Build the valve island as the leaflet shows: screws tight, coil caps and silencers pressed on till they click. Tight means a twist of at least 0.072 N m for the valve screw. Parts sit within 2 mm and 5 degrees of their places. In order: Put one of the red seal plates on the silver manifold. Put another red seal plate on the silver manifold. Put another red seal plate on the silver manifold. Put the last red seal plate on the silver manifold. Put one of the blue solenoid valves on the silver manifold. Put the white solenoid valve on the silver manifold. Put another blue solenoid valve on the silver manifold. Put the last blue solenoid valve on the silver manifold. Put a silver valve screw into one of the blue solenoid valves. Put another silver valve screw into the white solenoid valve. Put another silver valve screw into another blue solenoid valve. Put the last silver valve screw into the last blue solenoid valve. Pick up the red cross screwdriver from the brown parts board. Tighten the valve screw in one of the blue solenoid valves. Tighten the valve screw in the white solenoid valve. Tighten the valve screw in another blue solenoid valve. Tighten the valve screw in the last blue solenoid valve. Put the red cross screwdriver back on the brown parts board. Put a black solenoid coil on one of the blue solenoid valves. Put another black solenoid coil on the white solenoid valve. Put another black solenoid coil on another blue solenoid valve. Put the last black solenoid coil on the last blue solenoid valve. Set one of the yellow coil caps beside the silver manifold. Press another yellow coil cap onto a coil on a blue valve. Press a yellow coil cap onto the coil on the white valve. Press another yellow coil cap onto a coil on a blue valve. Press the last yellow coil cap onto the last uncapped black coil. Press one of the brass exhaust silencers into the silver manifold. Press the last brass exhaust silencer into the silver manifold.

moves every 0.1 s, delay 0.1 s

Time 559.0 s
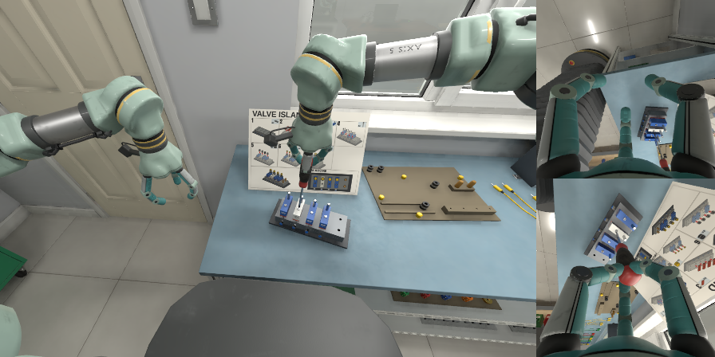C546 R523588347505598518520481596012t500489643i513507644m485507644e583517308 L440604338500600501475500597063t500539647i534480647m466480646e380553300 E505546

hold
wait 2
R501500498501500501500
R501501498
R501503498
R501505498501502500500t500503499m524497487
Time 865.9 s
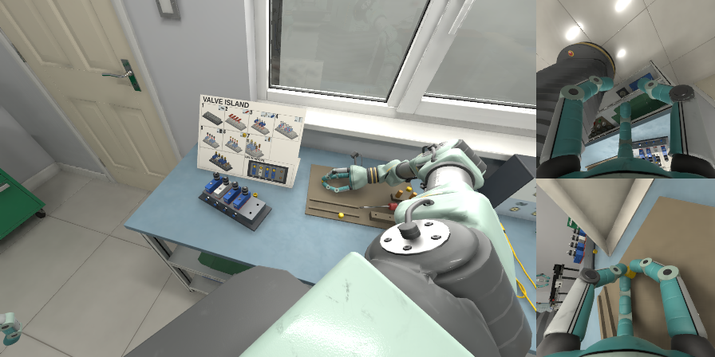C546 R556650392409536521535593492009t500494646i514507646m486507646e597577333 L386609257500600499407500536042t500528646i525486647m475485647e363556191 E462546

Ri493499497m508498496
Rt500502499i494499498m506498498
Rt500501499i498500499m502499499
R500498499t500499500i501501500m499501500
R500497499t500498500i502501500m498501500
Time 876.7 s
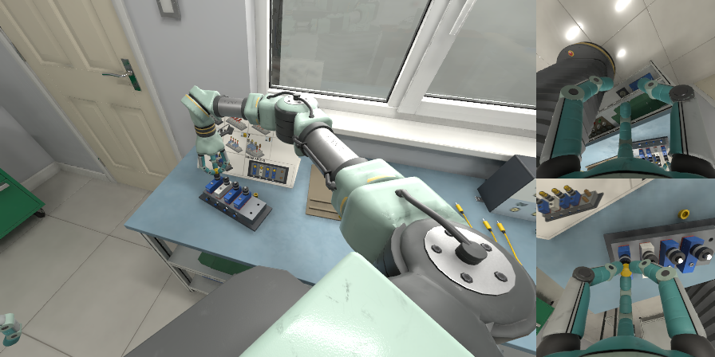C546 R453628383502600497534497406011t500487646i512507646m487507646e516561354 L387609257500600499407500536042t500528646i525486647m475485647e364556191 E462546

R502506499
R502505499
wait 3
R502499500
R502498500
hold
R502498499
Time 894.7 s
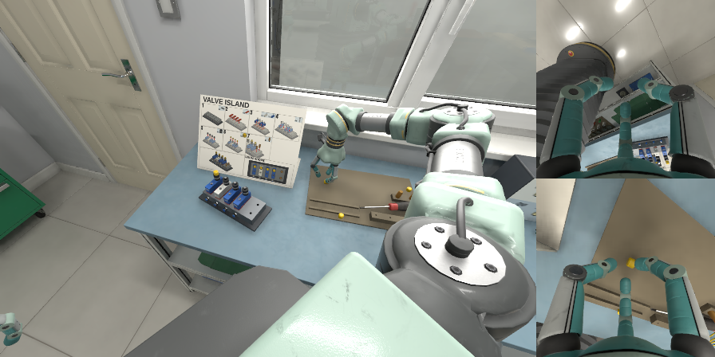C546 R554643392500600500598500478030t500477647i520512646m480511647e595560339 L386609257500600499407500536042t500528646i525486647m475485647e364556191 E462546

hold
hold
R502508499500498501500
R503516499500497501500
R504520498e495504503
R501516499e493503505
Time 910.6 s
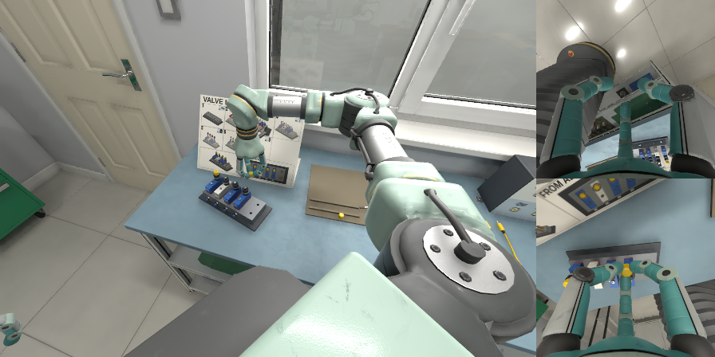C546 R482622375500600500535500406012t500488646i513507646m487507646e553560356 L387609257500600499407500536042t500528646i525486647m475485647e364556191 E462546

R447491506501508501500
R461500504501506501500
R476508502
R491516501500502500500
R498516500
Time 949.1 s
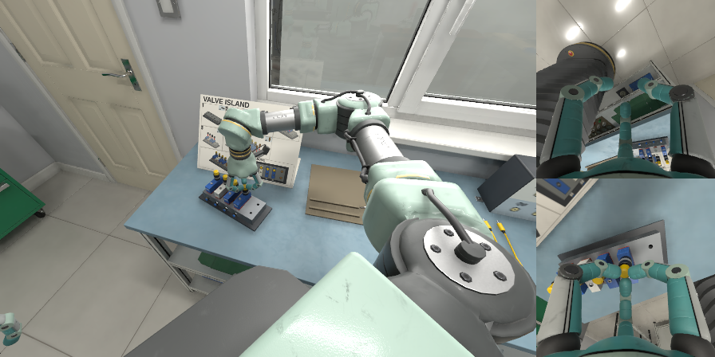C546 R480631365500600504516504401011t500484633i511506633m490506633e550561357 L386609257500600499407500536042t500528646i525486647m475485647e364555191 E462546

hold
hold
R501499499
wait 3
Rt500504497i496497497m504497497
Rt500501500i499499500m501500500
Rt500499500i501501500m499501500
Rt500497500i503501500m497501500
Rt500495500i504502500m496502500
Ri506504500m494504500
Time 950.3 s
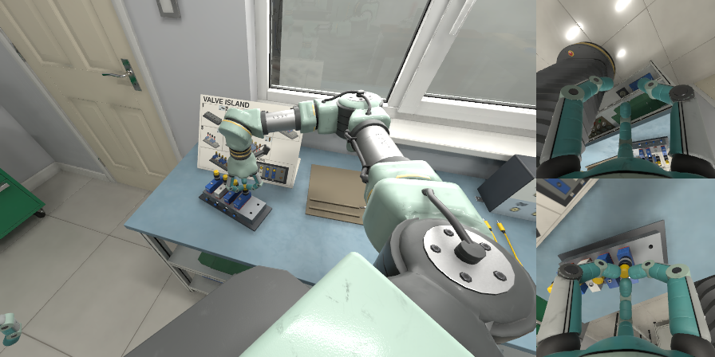C546 R480631365499600505516505401013t500483633i512506633m489507633e550561357 L387609257500600499407500536042t500528646i525486647m475485647e364555191 E462546

Rm495503500
hold
Ri501501500
hold
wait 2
R502494499
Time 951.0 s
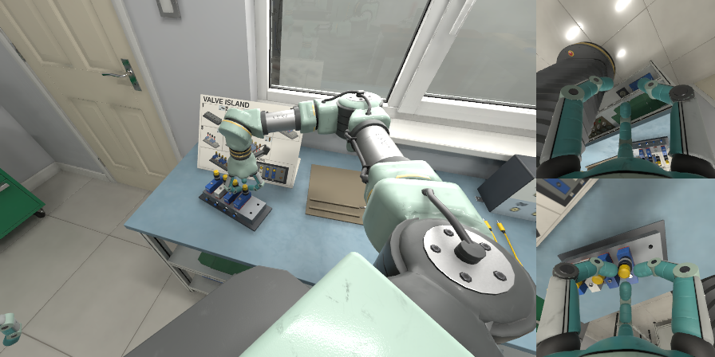C546 R480631365499600505516505401025t500479633i518510633m482510633e550561357 L387609257500600499407500536042t500528646i525486647m475485647e364555191 E462546

R505482498
R514474496
R533476491499500500500
R550485486498500500500
R560491483
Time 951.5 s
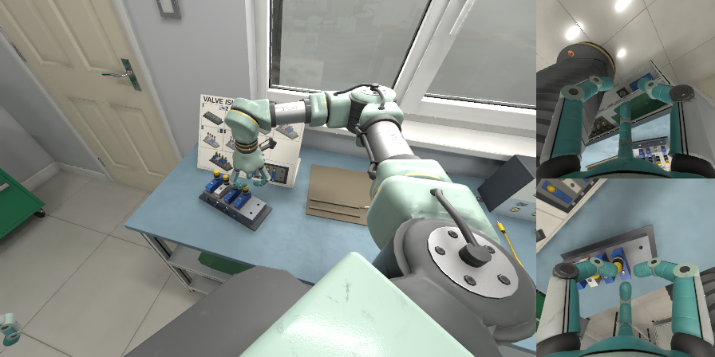C546 R487623363499600504516504401025t500479633i518510633m482510633e556557356 L387609257500600499407500536042t500528646i525486647m475485647e364555191 E462546

R561493483498500500500
R561493483
R560493483498500500500
R560492483
R555493484498500499500
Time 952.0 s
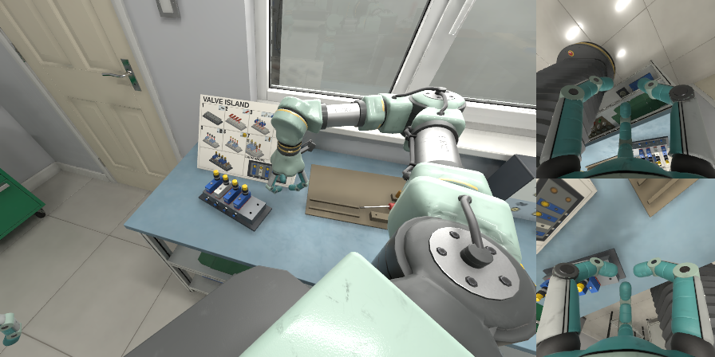C546 R515620356499600502516502401025t500479633i518510633m482510633e582555347 L386609257500600499407500536042t500528646i525486647m475485647e364556191 E462546

R544494487
R530496491
R515497495
hold
hold
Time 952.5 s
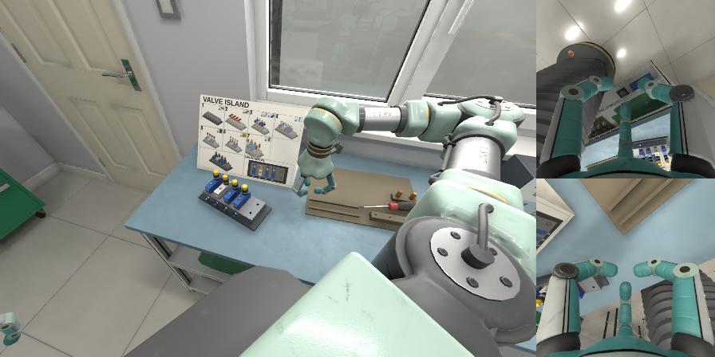C546 R530619352499600501517501401025t500479633i518510633m482510633e599554336 L386609257500600499407500536042t500528646i525486647m475485647e363556191 E462546

hold
hold
Rt500499501i501501501m499501501
Rt500489509i510506509m490506509
Rt500472514i529516516m471517516
Rt500453512i540523513m460523513
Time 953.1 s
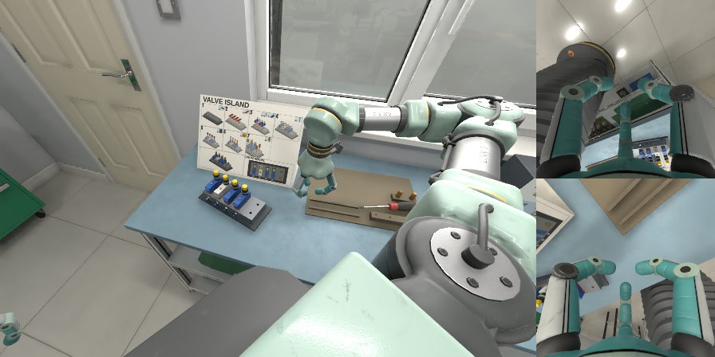C546 R530619351500600500517501401031t500476636i520512636m480512636e599554336 L386609257500600499407500536042t500528646i525486647m475485647e364556191 E462546

Rt500456505i542524504m458524504
Rt500468499
hold
hold
hold
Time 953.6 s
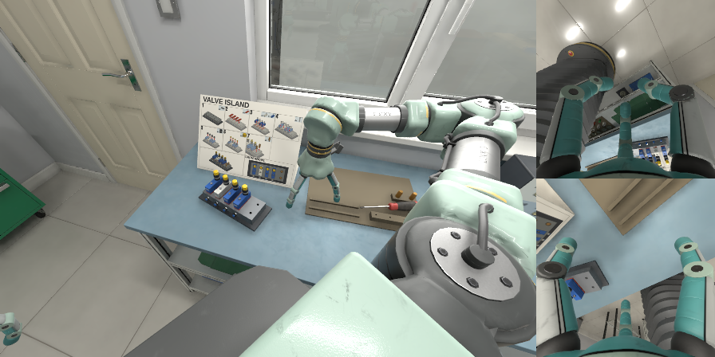C546 R530619351500600500517500401142t500419647i570540647m430540647e599554336 L386609257500600499407500536042t500528646i525486647m475485647e364556191 E462546

R514498503500501500500t500509500i495497500m505497500
R530498506500502500500t500513500i490494500m510494500
R548499510500504500500t500511499i490495499m509495499
R558501512500505500500t500507499i491495499m509495499
R564503514500505500500t500505500i491495500m509495500
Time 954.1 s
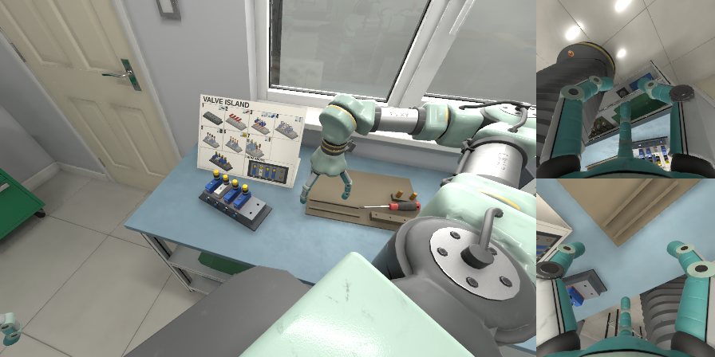C546 R542619354500600500513500401122t500431647i560535647m440535647e606554330 L386609257500600499407500536042t500528646i525486647m475485647e364556191 E462546

R565505514500505500500t500505500i490494500m510494500
R564507514500505500500t500505500i490494500m510494500e524502465 Le501500502
R563509514500505500500t500506500i490494500m510494500e518502469
R563511514500505500500t500507500i490494500m510494500e515502473
R563512513500506499500t500508500i490494500m510494500e512500479
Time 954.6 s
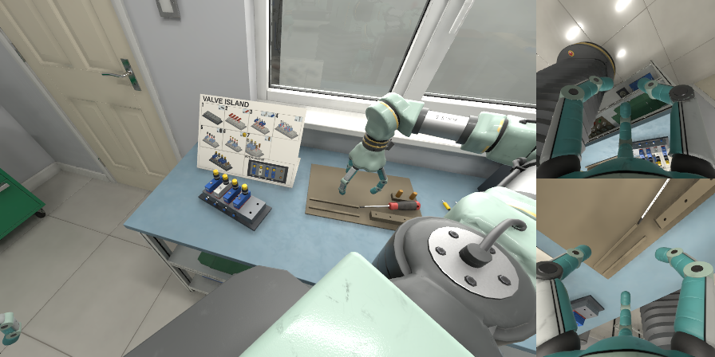C546 R570622362499600499505499400094t500440647i545526647m454526647e619554313 L386609257500600499407500536042t500528646i525486647m475485647e363555191 E462546

R563513513500506499500t500509500i490494500m510494500e509501482 Le501501501
R563513513501505499500t500509500i490494500m510494500e506501488
R562513514501505500500t500508500i489494500m511494500e504501491
R563514513501505499500t500511500i489494500m511494500e501502497
R562513513500505499500t500512500i489494500m511494500e499503502
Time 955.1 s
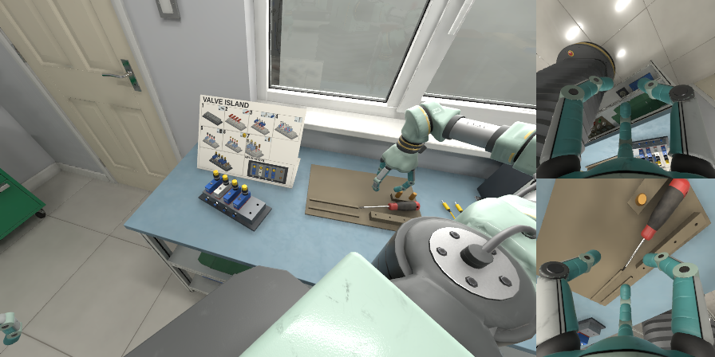C546 R599629368499600499497499400061t500454647i530517647m470517647e623555304 L386609257500600499407500536042t500528646i525486647m475485647e363556191 E462546

R558514513500505499500t500512500i495497500m505497500
R542518509t500512500i495497500m505497500
R523520505501502499500t500512500
R508515501t500502499i496497499m504498499
R502506499t500504498i491495497m509495497
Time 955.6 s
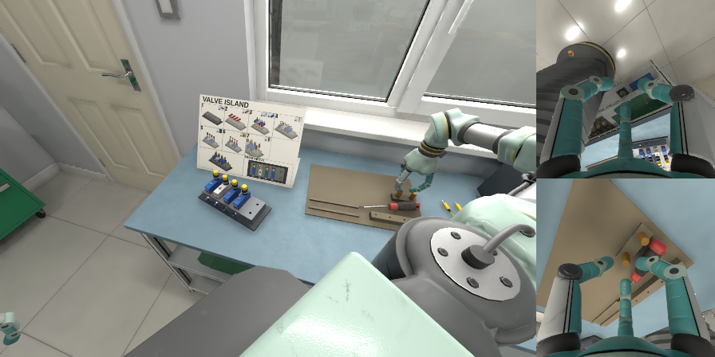C546 R618636373499600499491499400036t500472647i521512647m479512647e622556306 L386609257500600499407500536042t500528646i525486647m475485647e363556191 E462546

Rt500502500i499499500m501499500
Rt500506500i497498499m503498499
Rt500507498i494497497m506497497
Rt500499500i502502500m498501500
Rt500499501i505503502m495503502
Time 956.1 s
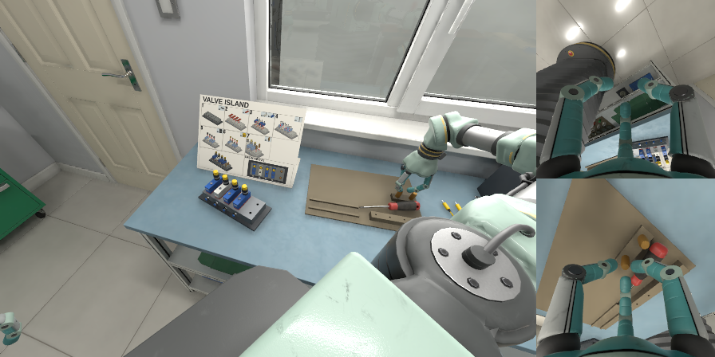C546 R619638373500600499491499400019t500479645i514508644m486508644e622556307 L386609257500600499407500536042t500528646i525486647m475485647e363556191 E462546

hold
hold
R499498499
R498498499
hold
hold
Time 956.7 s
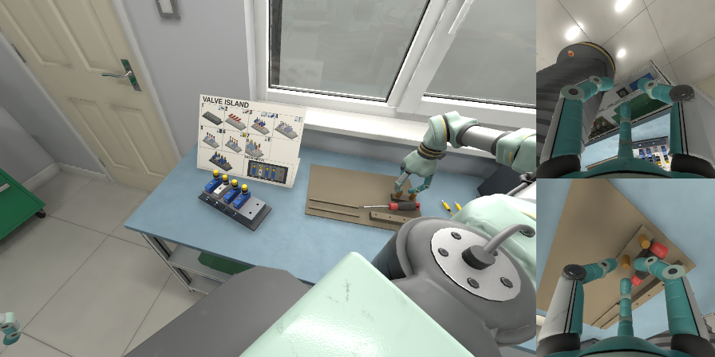C546 R619638373500600499491499400029t500477646i520511647m480511647e622556307 L386609257500600499407500536042t500528646i525486647m475485647e363556191 E462546

hold
R498507497
R498515496501500500500
R498518497
R499514498
R500508499
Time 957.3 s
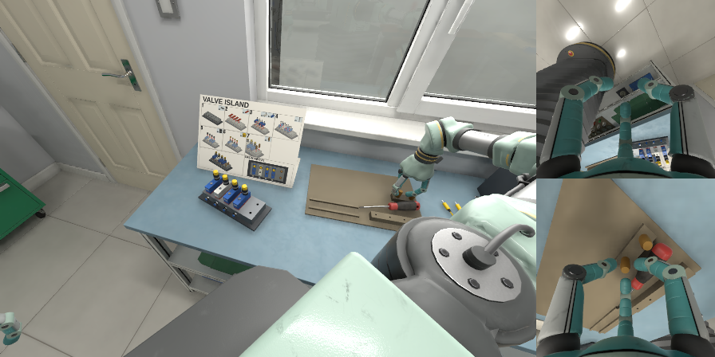C546 R618643373500600500491500400029t500477646i520511647m480511647e621557307 L386609257500600499407500536042t500528646i525486647m475485647e363556191 E462546

hold
hold
hold
hold
R501498499t500505500i496498500m504497500
R502498499
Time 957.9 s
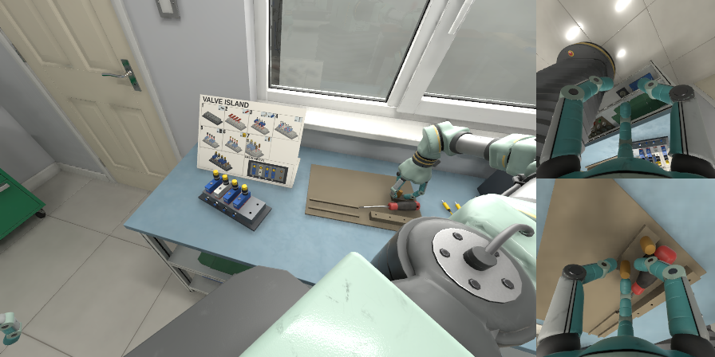C546 R618645373500600500491500400029t500477646i520511647m480511647e621557308 L386609257500600499407500536042t500528646i525486647m475485647e363556191 E462546

R502498499t500505500i495497500m505497500
Rt500505500i495497500m505498500
Rt500505500i495497500m505498500
Rt500505500i495497500m505497500
Rt500499500i495497500m501499500
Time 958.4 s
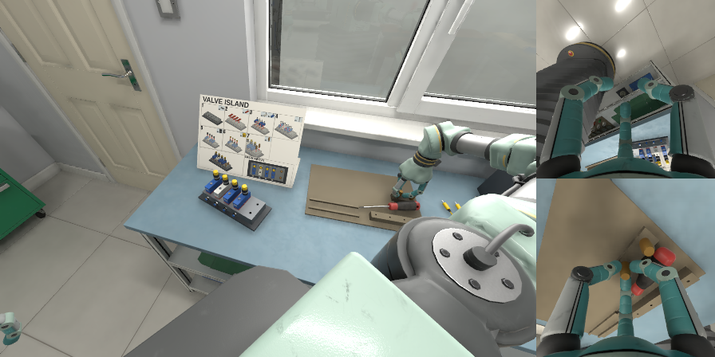C546 R619645373500600500491500400014t500485647i513507647m487508647e621557308 L386609257500600499407500536042t500528646i525486647m475485647e363556191 E462546

Rt500503499i496498498m504497498
R500499499t500508496i491495494m510494494
Rt500511495i489494493m513493493
hold
R500496499m512493493
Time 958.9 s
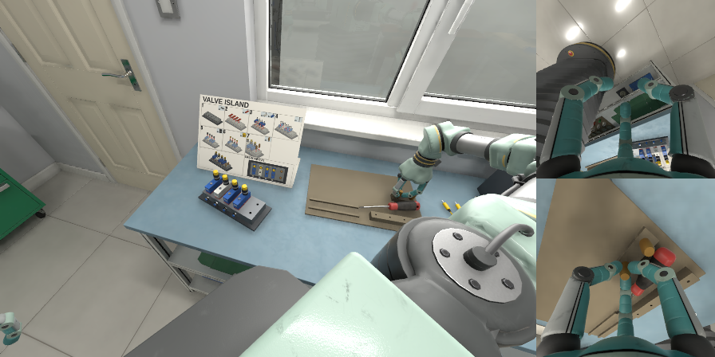C546 R619645373500600500491500400011t500486646i511506646m488507647e621557308 L386609257500600499407500536042t500528646i525486647m475485647e363556191 E462546

R499484499e502500496
R495471498e504498493
R478468496
R459473494
R443482493t500510495i488493493m513492492
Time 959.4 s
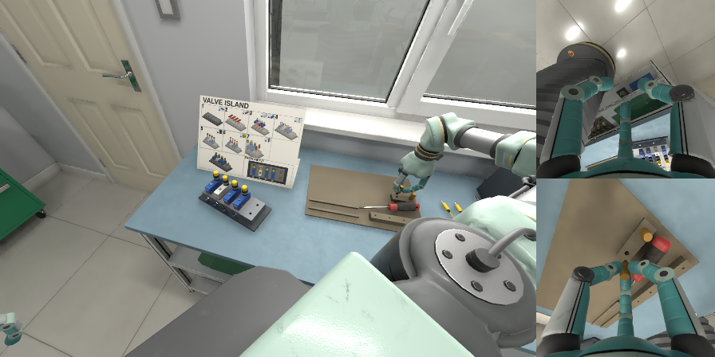C546 R614638372500600500491500400011t500486646i511506646m488507647e622557305 L386610257500600499407500536042t500528646i525486647m475485647e363556191 E462546

R436488493t500509496i490494494m512493494
R433492493e493502514
R433493492
R434493493
R434492492
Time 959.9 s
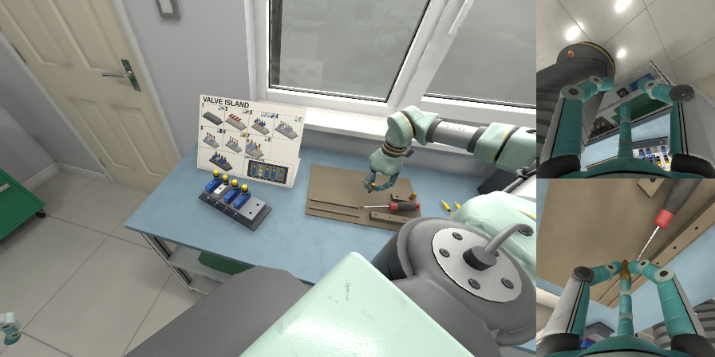C546 R586632369500600501491501400011t500486646i511506646m488507647e621556309 L386609257500600499407500536042t500528646i525486647m475485647e363556191 E462546

R433493492
R433492492
R433493492
R433493492
R433494492500500501500
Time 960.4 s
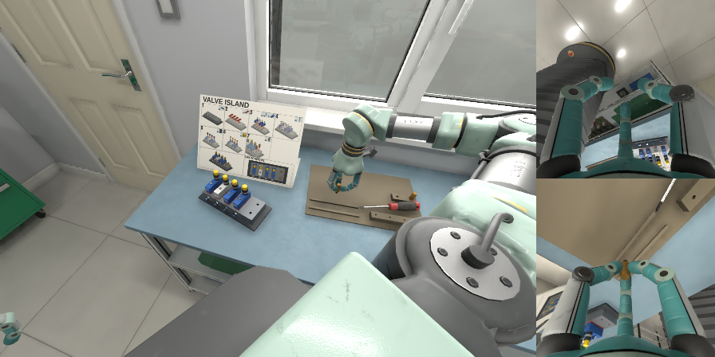C546 R555630366501600500491500400011t500486646i511506646m488507647e612555323 L386609257500600499407500536042t500528646i525486647m475485647e363556191 E462546

R433495492
R433497492m511492493e455498541
R433499492e449497540
R433500493
R434502492
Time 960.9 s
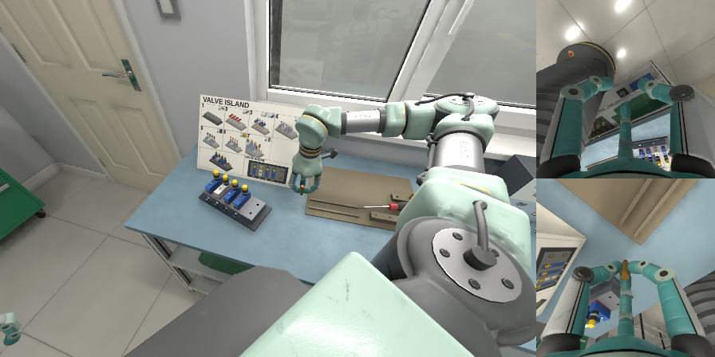C546 R528629363500600500491500400011t500486646i511506646m488507647e593555341 L386609257500600499407500536042t500528646i525486647m475485647e363556191 E462546

R434502492
R436503492
R444505493
R456507495
R474512496
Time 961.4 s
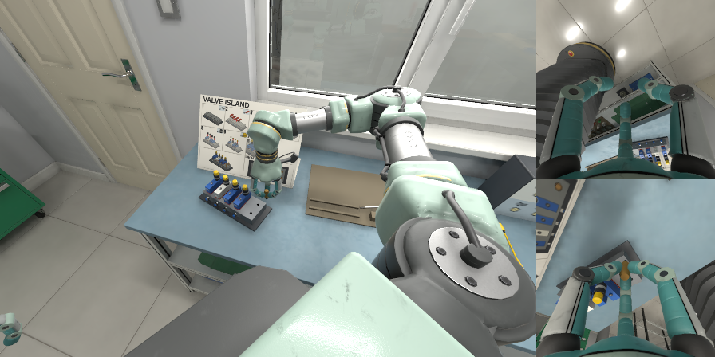C546 R498631360500600500491500400011t500486647i511506646m488507647e567557353 L386609257500600499407500536042t500528646i525486647m475485647e364556191 E462546

R489514498
R498511499
hold
hold
hold
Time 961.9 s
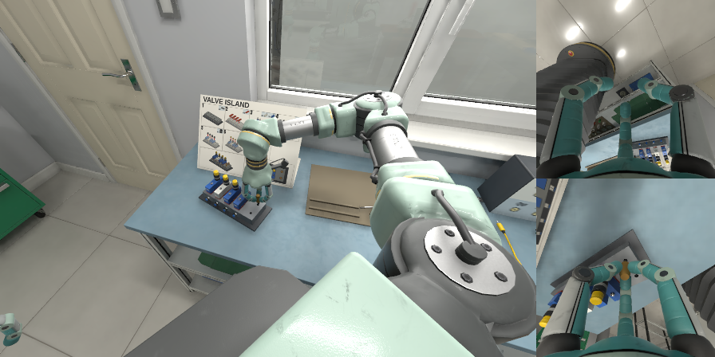C546 R491636359500600500491500400011t500486647i511506646m488507647e560560355 L386609257500600499407500536042t500528646i525486647m475485647e364556191 E462546

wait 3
R502499499
hold
R502499500
hold
hold
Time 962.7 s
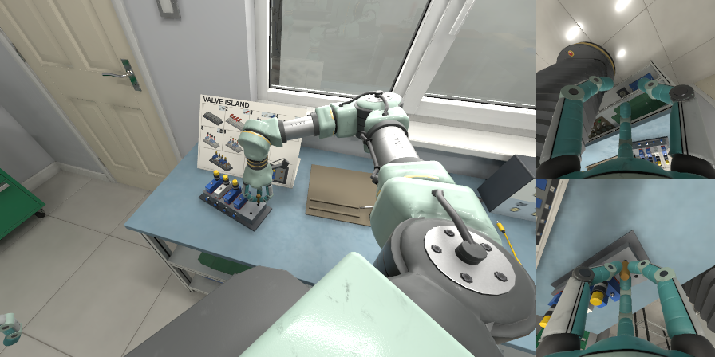C546 R492636359500600500491500400011t500486647i511506646m488507647e560560355 L386609257500600499407500536042t500528646i525486647m475485647e364556191 E462546

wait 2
R499500498501501500500
R498502497502501500500
R498502497502500500500
R499501498t500510495m510491493
R500501499
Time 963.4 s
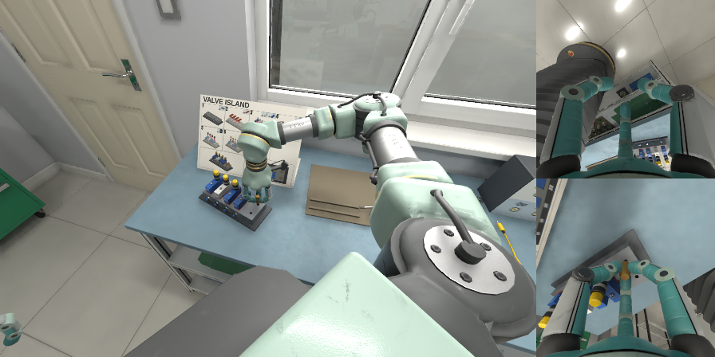C546 R491637359500600502490502400011t500486647i511506646m488507647e560561355 L386609257500600499407500536042t500528646i525486647m475485647e364556191 E462546

R501504499
R501505499
R501506499
R500505499e495500501
R501505499
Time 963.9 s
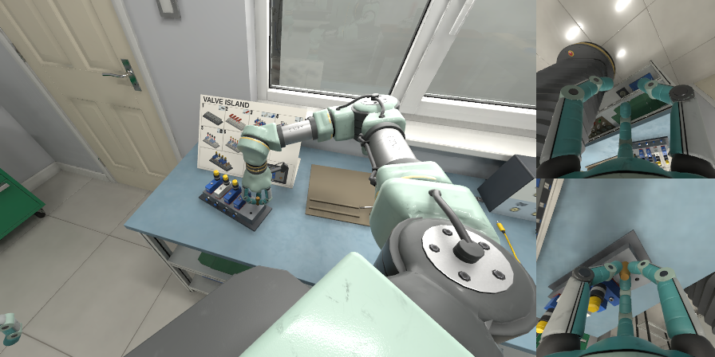C546 R491640359500600502491502400011t500486646i511506646m487507646e559562355 L386609257500600499407500536042t500528646i525486647m475485647e364556191 E462546

R500505499
R501505499501500500500
R501504499
Rt499511494i490493494m512491493
Rt499512494i488492493m514490492
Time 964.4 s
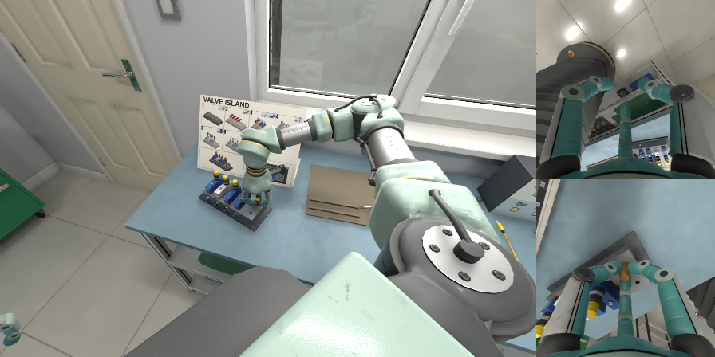C546 R491641359500600503491503400010t500486646i511506646m488507646e559562355 L386609257500600499407500536042t500528646i525486647m475485647e364556191 E462546

Rt499514493i487491492m516489491
R501499500
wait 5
R501498499
R501496499
hold
Rt499512493i488493493m514490491
